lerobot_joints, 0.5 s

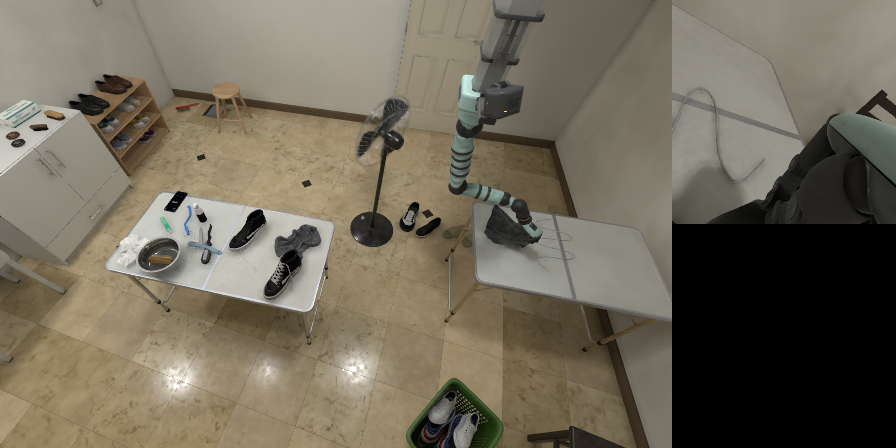R joints -84 4 92 26 -49 -4, 133 513 131, 8 15 -99, 48 86 17, 0, tips 13 37 126, 21 51 126, 5 51 127, -12 43 55, -28 40 50. Torso joints 345. Base. Camera 1332 -313 1563, -58 -13 -80, -24 97 1
{"j1.pos": -83.8, "j2.pos": 4.2, "j3.pos": 92.3, "j4.pos": 25.6, "j5.pos": -49.2, "j6.pos": -3.8, "grip.pos": 0, "thumb_x.pos": 13.5, "thumb_y.pos": 37.3, "thumb_z.pos": 126.2, "index_x.pos": 20.7, "index_y.pos": 51.1, "index_z.pos": 125.8, "middle_x.pos": 5.0, "middle_y.pos": 51.0, "middle_z.pos": 127.0, "ring_x.pos": -11.8, "ring_y.pos": 43.3, "ring_z.pos": 55.4, "little_x.pos": -27.7, "little_y.pos": 40.0, "little_z.pos": 50.5, "t1.pos": 345.3, "forward.pos": 0.0, "left.pos": 0.0, "turn_left.pos": 0.0}

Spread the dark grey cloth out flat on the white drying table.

{"j1.pos": -78.1, "j2.pos": 14.2, "j3.pos": 69.0, "j4.pos": 22.8, "j5.pos": -36.8, "j6.pos": 3.6, "grip.pos": 0, "thumb_x.pos": 17.2, "thumb_y.pos": 62.6, "thumb_z.pos": 117.4, "index_x.pos": 19.8, "index_y.pos": 38.2, "index_z.pos": 121.2, "middle_x.pos": 5.0, "middle_y.pos": 39.7, "middle_z.pos": 121.0, "ring_x.pos": -11.6, "ring_y.pos": 43.4, "ring_z.pos": 55.4, "little_x.pos": -27.4, "little_y.pos": 39.7, "little_z.pos": 50.6, "t1.pos": 345.3, "forward.pos": 0.0, "left.pos": 0.1, "turn_left.pos": 0.0}
